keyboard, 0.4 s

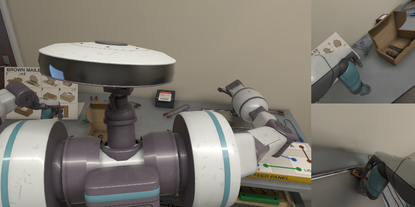R 541 844 1254, 6 100 -6, 76 -1 65, 4, tips 25 36 133, 27 68 135, 9 54 90. L -466 706 938, 0 100 0, -27 0 -96, 49, tips 21 -10 153, 21 -105 155, 9 -54 93. Base. Camera 1711, 1 53 85, 100 -3 0

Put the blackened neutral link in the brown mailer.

R> r12 x4 thumb 0 2 0 index 0 -3 0 middle 0 0 -6
